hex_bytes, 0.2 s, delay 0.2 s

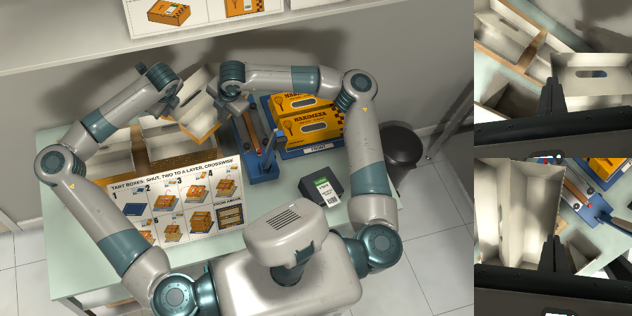R -5 1265 831, -10 99 13, 74 16 -65, 1. L -183 1234 828, -9 96 25, 55 -17 82, 0. Base. Camera 1578, 3 88 48, 100 -3 0

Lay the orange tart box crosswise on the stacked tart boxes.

800800800800800800FFF7FD80080A80A81381AD3F800800800
